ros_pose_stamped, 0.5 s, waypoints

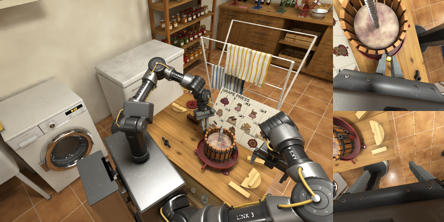R 469 -271 1101, 0 0 -100, 21 -98 0, 110. L 504 133 971, -10 -35 -93, -96 28 0, 14. Base. Camera -53 -415 1825, 36 64 -68, 84 -53 -6
right_pose: {position: {x: 0.4687, y: -0.2710, z: 1.1009}, orientation: {x: 0.994, y: 0.106, z: -0.001, w: 0.001}}
right_gripper: {position: 0.1100}
left_pose: {position: {x: 0.5041, y: 0.1335, z: 0.9715}, orientation: {x: 0.589, y: -0.787, z: 0.110, w: 0.146}}
left_gripper: {position: 0.0143}
base: {forward: 0.0000, left: 0.0000, turn_left: 0.000}

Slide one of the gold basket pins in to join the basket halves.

right_pose: {position: {x: 0.4691, y: -0.2707, z: 1.1007}, orientation: {x: 0.994, y: 0.106, z: -0.002, w: 0.001}}
left_pose: {position: {x: 0.5042, y: 0.1335, z: 0.9713}, orientation: {x: 0.589, y: -0.787, z: 0.110, w: 0.146}}
left_gripper: {position: 0.0344}
